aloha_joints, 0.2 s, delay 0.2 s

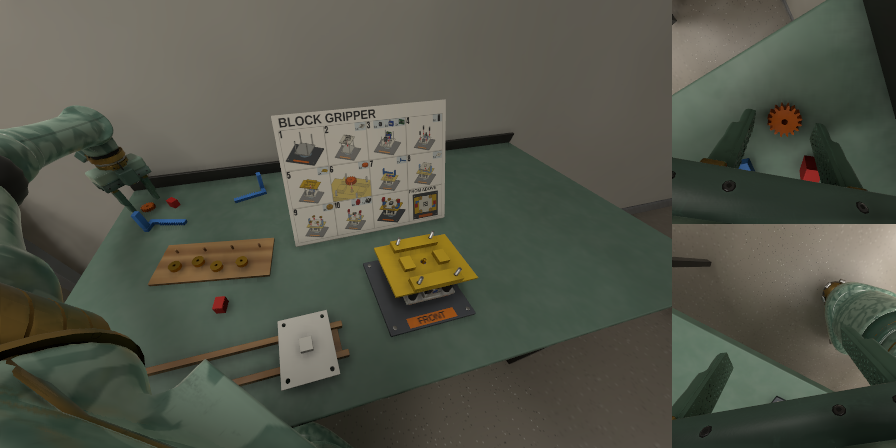R joints 112 78 -75 125 158 -138 15, 387 -350 198, 1 0 -100, -100 5 -1, 110. L joints 110 83 -115 41 132 -95 -104, 355 764 29, 0 0 -100, 100 1 0, 56. Torso joints 231. Base. Head 29 46. Camera 184 39 445, 61 33 -72, 48 -88 0
[1.924, 1.442, -2.009, 0.717, 2.311, -1.651, -1.812, 0.51, 1.947, 1.362, -1.307, 2.190, 2.752, -2.400, 0.263, 1.00, 0.231, 0.000, 0.000, 0.000, 0.499, 0.799]

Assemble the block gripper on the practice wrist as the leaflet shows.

[1.873, 1.430, -2.017, 0.703, 2.335, -1.599, -1.844, 0.51, 1.947, 1.362, -1.307, 2.189, 2.752, -2.401, 0.263, 1.00, 0.231, 0.000, 0.000, 0.000, 0.498, 0.800]
